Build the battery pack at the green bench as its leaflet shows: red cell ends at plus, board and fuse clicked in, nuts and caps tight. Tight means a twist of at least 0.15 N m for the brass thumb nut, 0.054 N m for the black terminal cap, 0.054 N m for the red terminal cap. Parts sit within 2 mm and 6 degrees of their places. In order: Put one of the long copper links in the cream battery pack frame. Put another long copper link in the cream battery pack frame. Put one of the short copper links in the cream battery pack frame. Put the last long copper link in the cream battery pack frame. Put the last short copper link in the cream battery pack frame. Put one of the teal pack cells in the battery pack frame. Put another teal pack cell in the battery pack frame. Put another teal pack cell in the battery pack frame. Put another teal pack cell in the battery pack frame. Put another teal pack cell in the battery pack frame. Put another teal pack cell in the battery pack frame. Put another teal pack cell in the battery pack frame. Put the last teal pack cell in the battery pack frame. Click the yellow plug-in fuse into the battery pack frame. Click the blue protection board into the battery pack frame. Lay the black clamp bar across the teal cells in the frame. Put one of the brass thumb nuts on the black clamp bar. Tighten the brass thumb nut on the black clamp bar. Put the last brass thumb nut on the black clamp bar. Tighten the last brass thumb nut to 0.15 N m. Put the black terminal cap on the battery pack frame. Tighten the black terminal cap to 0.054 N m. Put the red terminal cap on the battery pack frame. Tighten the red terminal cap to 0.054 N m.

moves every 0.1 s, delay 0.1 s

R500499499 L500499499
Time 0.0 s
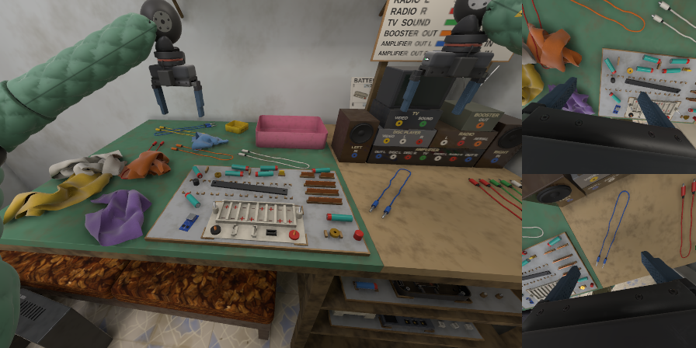C535 R606538375500600500598500480110e674537284 L438546394500600500598500480110e341545334

B495500500
B482500500
R500497496 B466500500
B455500501
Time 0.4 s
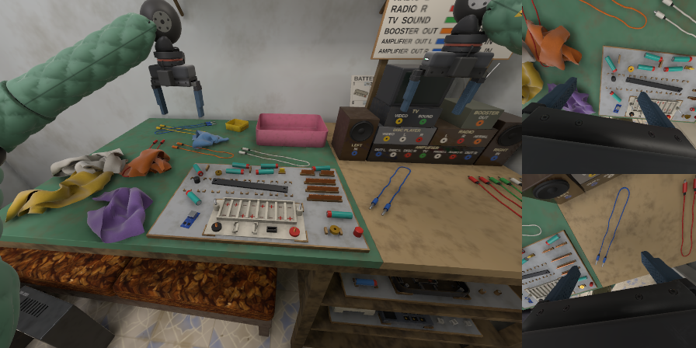C535 R606539374500600499598500480110e674536283 L437547393500600499598500480110e341544334

B455500501
L501499500 B461500500
B477500500
hold
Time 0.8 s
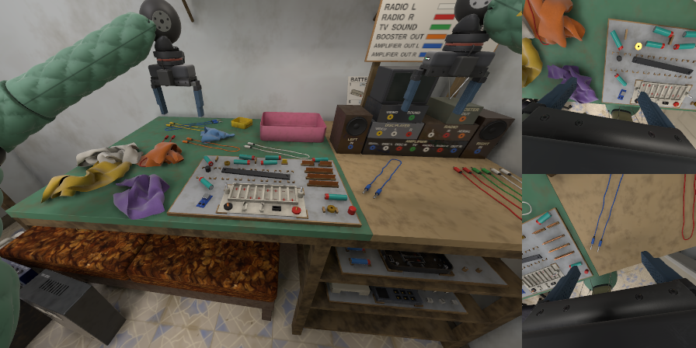C534 R606537376500600501598500480110e675537287 L438545395500600501598500480110e342545337

hold
hold
hold
hold
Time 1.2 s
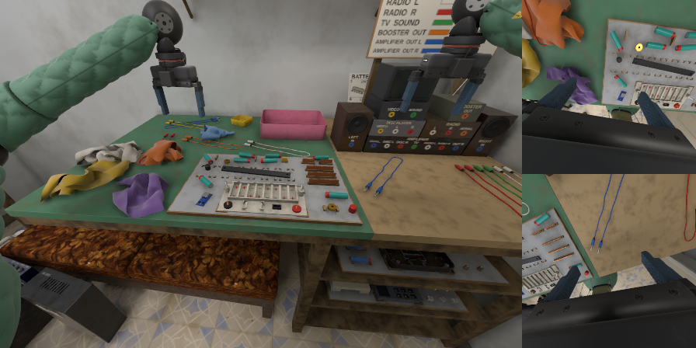C535 R606538375500600499598500480110e674537283 L438546394500600499598500480110e341545334

hold
hold
hold
hold
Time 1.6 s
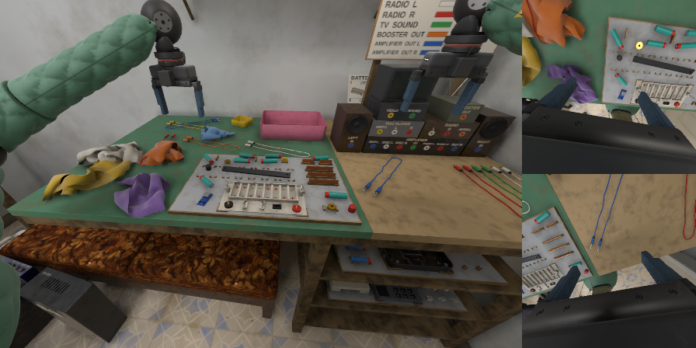C535 R606538375500600500598500480110e674537284 L438546394500600500598500480110e341545335

hold
R500498498 L512501496500504500460e507492506
L525506495500509500460e510483508
L541511493500515500460e516474512
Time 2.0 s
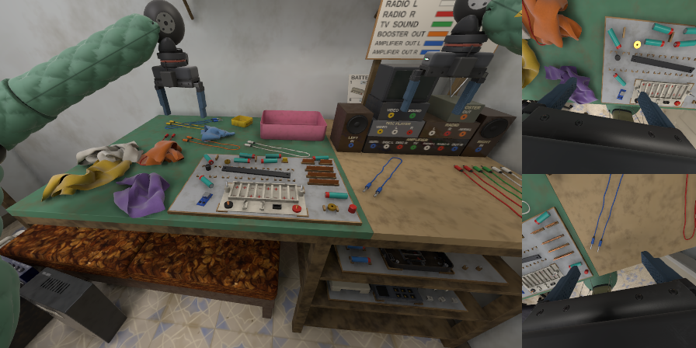C535 R606538375500600500598500480110e674537284 L443547393500600500596500474107e343541336

L551514491500519500460e524477519
L559516490501522500460e534490529
L562518490501523500460e539501534
L561519490500523499464e544505535
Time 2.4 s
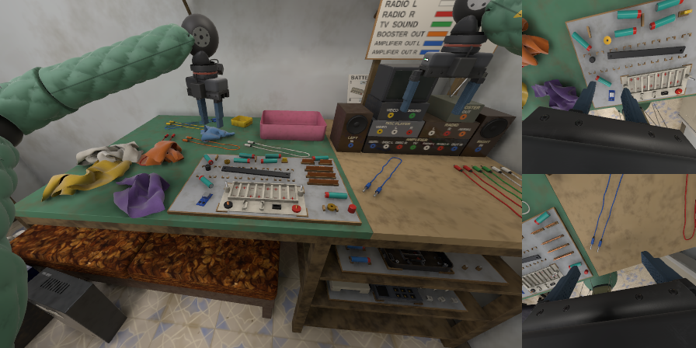C535 R606538375500600500598500480110e674537284 L466555390499600500584501446027e354535345

L561518489500523499500e546506534
L562517488500523500500e548505533
L563518488500523500500e551506532
L561518490500523499500e554510530
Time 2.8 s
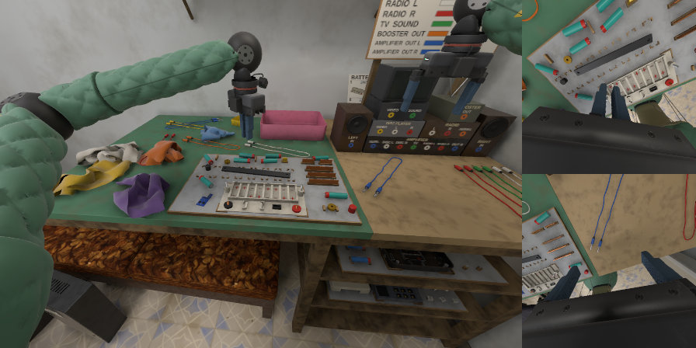C535 R606538375500600500598500480110e674537284 L489562386499600500564500423010e368535355

L562518490500523499500e555511528
L562519489500523499500e558511526
L560518489501523499500e556510522
L560518489501523499500e559512520
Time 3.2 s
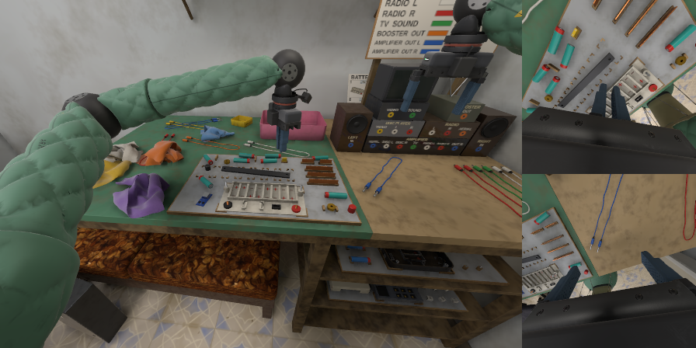C535 R606538375500600500598500480110e674537283 L519572382500600500531500405010e396539369

L559517490500523500500e559513517
L557516490500522500500e556510513
L552517491500520499500
L534515494501513499500
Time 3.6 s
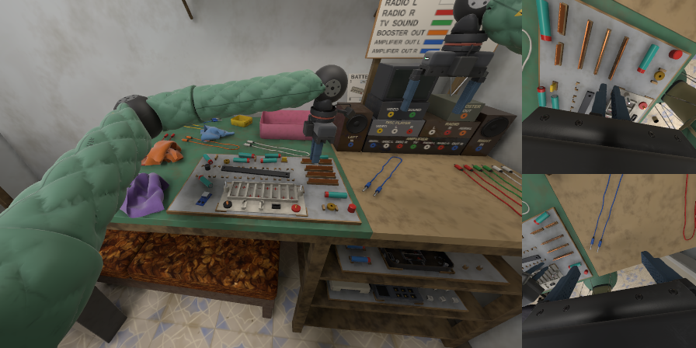C535 R605537375500600500598500480110e673536284 L543578378499600500499500400010e419541375

L518513496501507499500
L506508498
L501503499500501499500
hold
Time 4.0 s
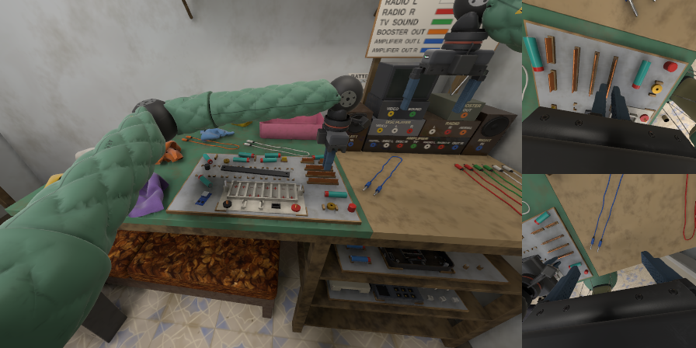C535 R605537375500600500598500480110e673536284 L549583377500600500492500400010e423544376

L499499500500500500500
hold
hold
hold
hold
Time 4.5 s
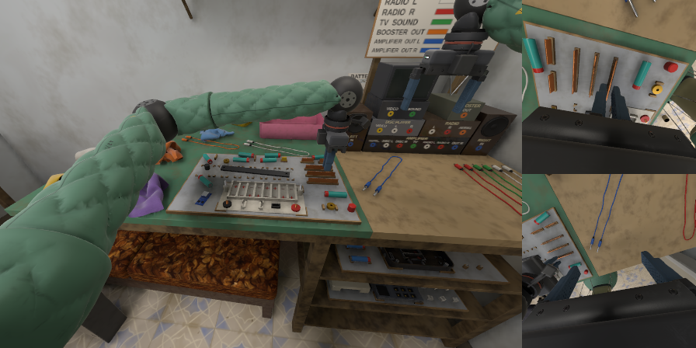C535 R605537375500600500598500480110e673536284 L549583377500600500492500400010e423544376

hold
L498498498
L498497498
hold
hold
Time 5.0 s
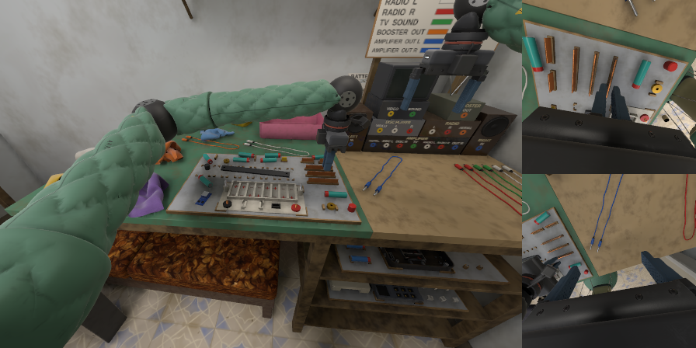C535 R605537375500600500598500480110e673536284 L548583377500600500492500400010e423544376

hold
L498511497
L497523496
L497526497
L498520498
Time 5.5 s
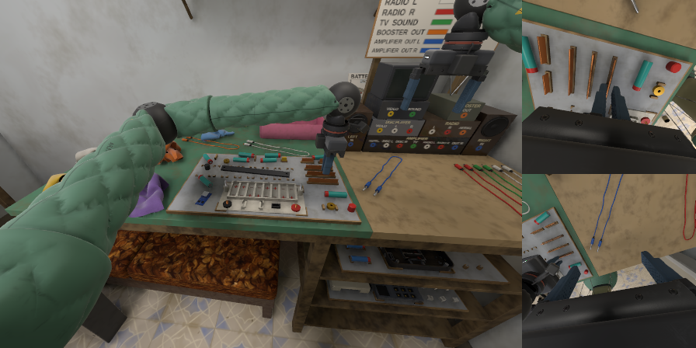C535 R605537375500600500598500480110e673536284 L548588377500600500492500400010e423547376

L499511498
L499504499
hold
L499498499500501500490
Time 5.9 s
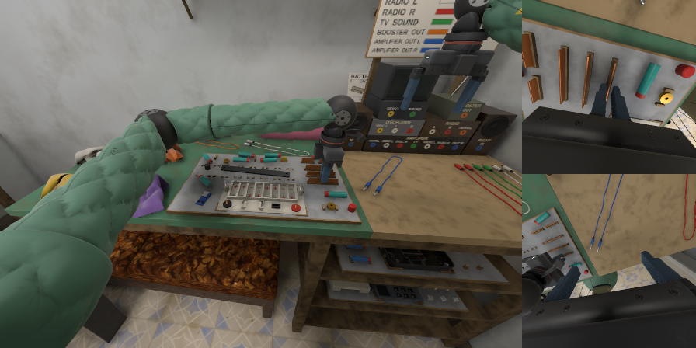C535 R605537375500600500598500480110e673536284 L548594376500600500492500400010e422550376

hold
hold
hold
hold
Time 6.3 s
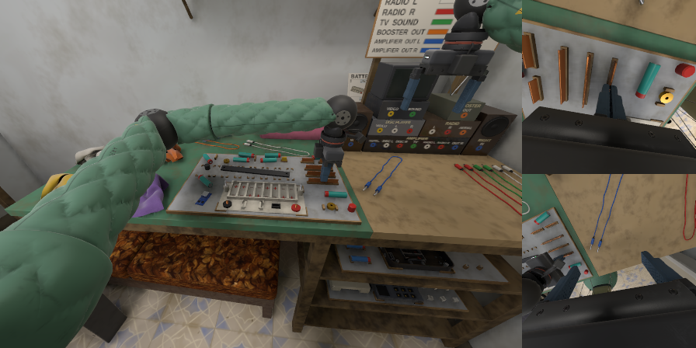C535 R605537375500600500598500480110e673536284 L548594376500600500491500400002e422550376

hold
L499490499
L498480499e502491500
L494466499e498482499
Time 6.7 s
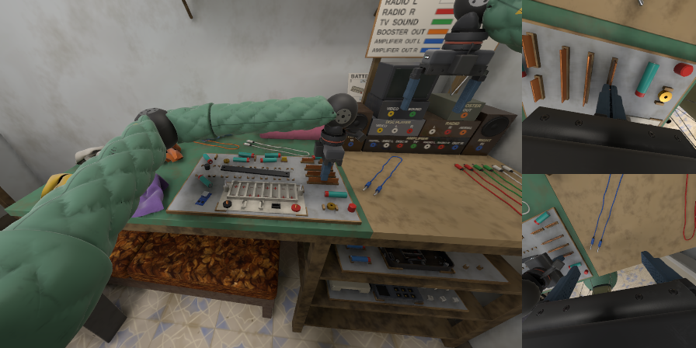C535 R605537375500600500598500480110e673536284 L548590376500600500491500400001e422548376

L486458498e493481498
L466467498e474488495
L446483498500499501500e454498492
L435493498500499502500e445504489
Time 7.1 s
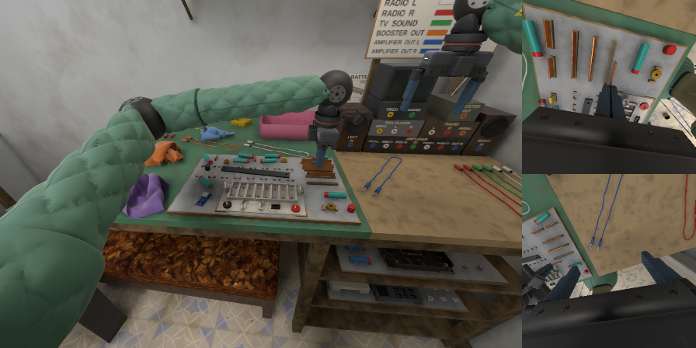C535 R605538375500600500598500480110e673536284 L538579376500600501491501400001e416542375

L434497497e445506486
L434500497500500502500e444508483
L435500497500500502500e445507480
L434499497500500502500e443505476
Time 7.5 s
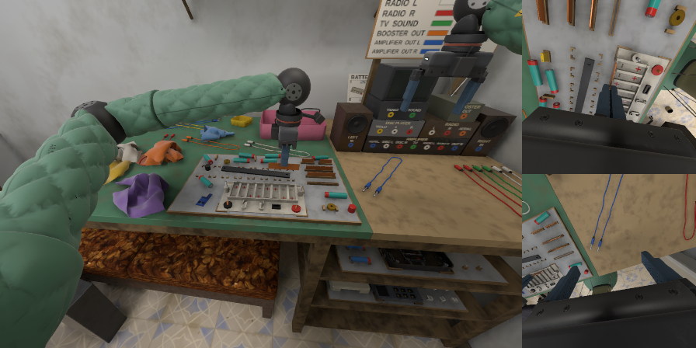C535 R606538375500600500598500480110e674537284 L508578375497600501492501400001e385544365

L437501497500500502500
L451512498
L469523498
L486524499499500501500
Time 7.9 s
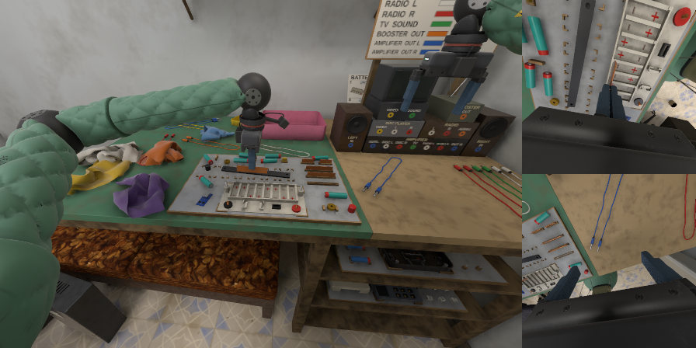C535 R606538375500600500598500480110e674537284 L487583374496600501492501400001e367547356

L495519499
L500509499
L500502499
L499499499
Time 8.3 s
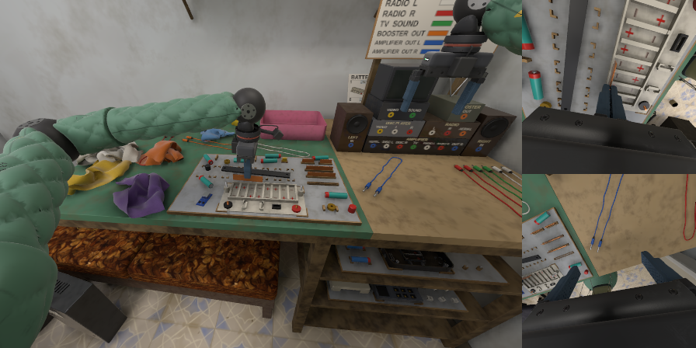C535 R606538375500600500598500480110e674537284 L486589374495600500492500400001e365550355

L499499499
hold
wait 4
L500499499
hold
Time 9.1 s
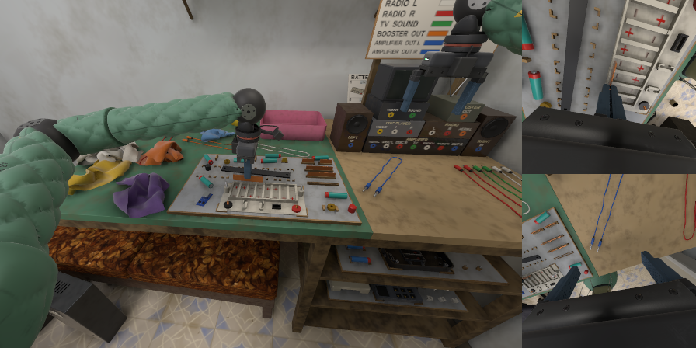C535 R606538375500600500598500480110e674537284 L486589374495600500492500400001e365550355

hold
hold
L500500499
L501502499
L501503499
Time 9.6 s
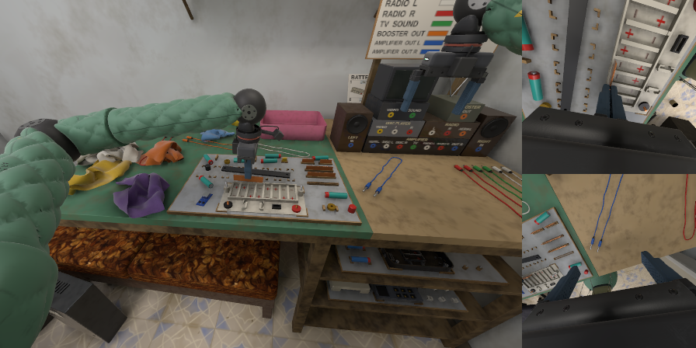C535 R606538375500600500598500480110e674537284 L487590374495600500492500400001e366551356

L500503499
L500501499
L501501499
L500501499501500499500
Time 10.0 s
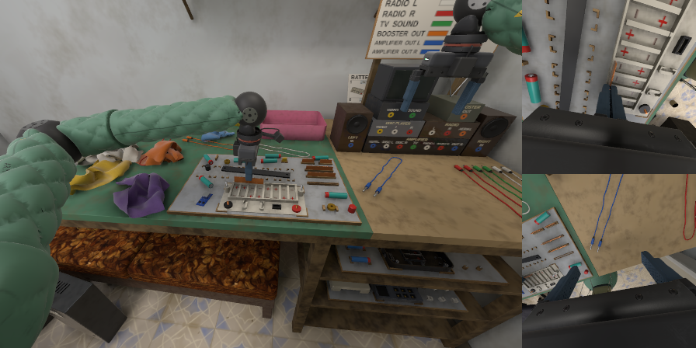C535 R606538375500600500598500480110e674537284 L487591374495600500492500400001e366551356

L500503499500500498500
L500504499500500497500
L499504500500500496500
L499503500
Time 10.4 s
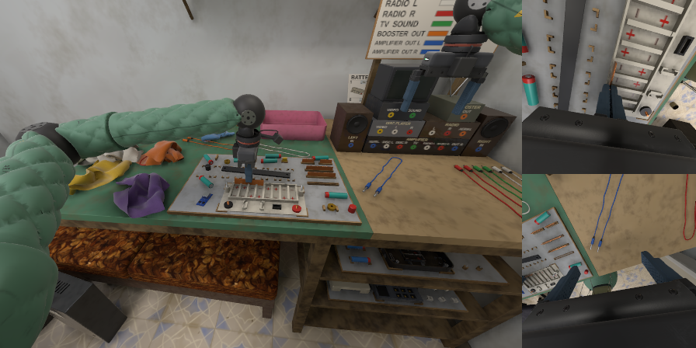C535 R606538375500600500598500480110e674537284 L487593374498600501492500400001e365553355

L500502499
L500500499500500499500
hold
hold
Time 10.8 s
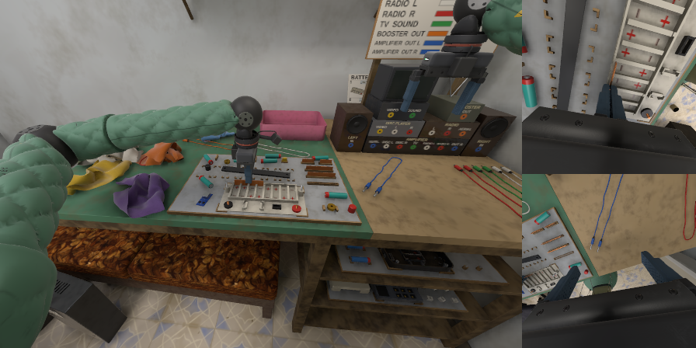C535 R606538375500600500598500480110e674537284 L487593374500600501492501400001e363554354

L500500499500500500514
L500500499500500500509
hold
hold
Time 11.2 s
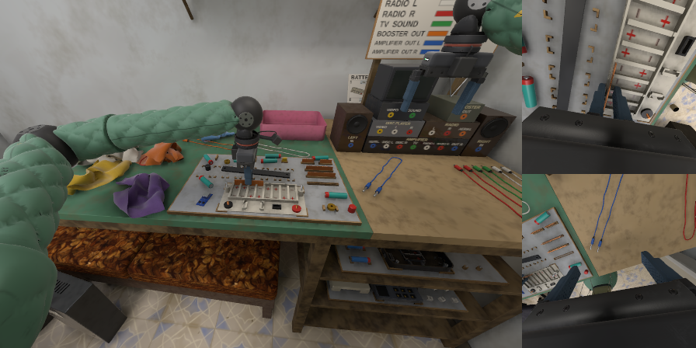C535 R606538375500600500598500480110e674537284 L487594374500600500492500400015e364554354

hold
hold
hold
L499495499
L500489500
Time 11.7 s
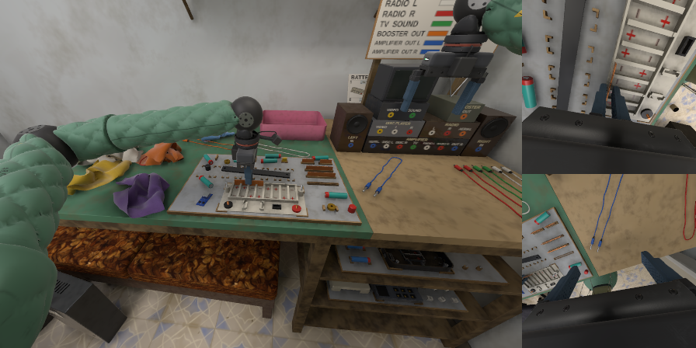C535 R606538375500600500598500480110e674537284 L487594374500600500492500400010e364554354

L502479500e507490504
L508473501e512486507
L528477504
L548489508
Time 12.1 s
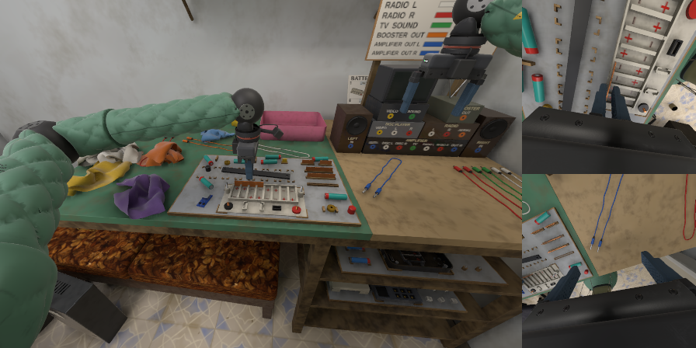C534 R606538375500600500598500480110e674537284 L490586375500600501492501400010e369549358

L561494511
L562498511e560497527
L562499510
L563498510
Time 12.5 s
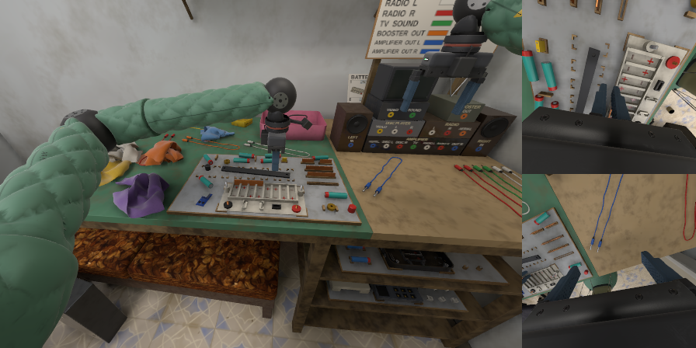C535 R606538375500600500598500480110e673537284 L511584379499600500492500400010e387547367

L562499511
L561500511e563501514
L552504510e554503510
L539508507e541506506
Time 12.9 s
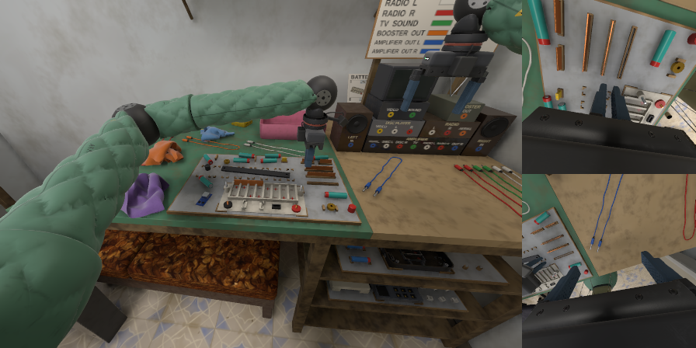C535 R606538375500600500598500480110e673536284 L541584384499600500492500400010e419546375

L520513504e522509503
L505514501
L498508500
L498503499
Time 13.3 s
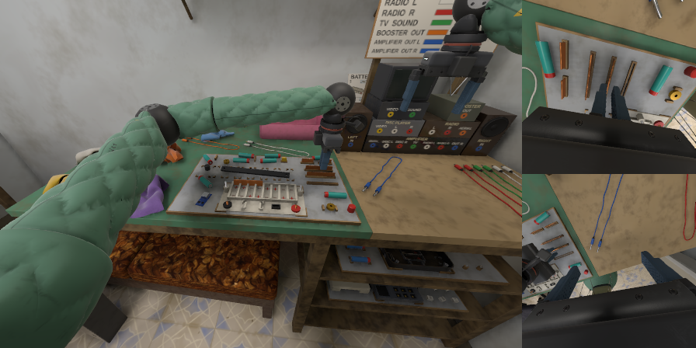C535 R605538375500600500598500480110e673536284 L549589386499600500492500400010e424547376

hold
L500499499
hold
hold
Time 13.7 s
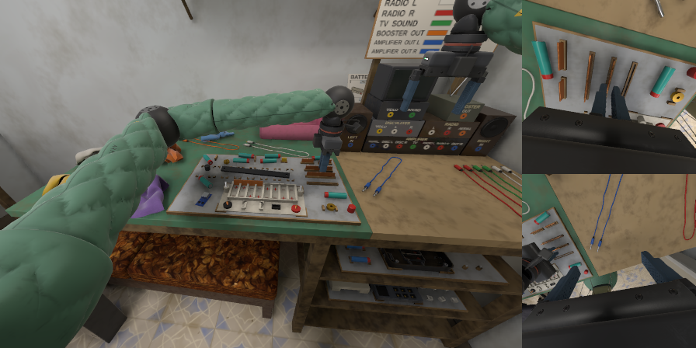C535 R605538375500600500598500480110e673537284 L549590386500600500492500400010e424548376

hold
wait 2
L498499500
hold
hold
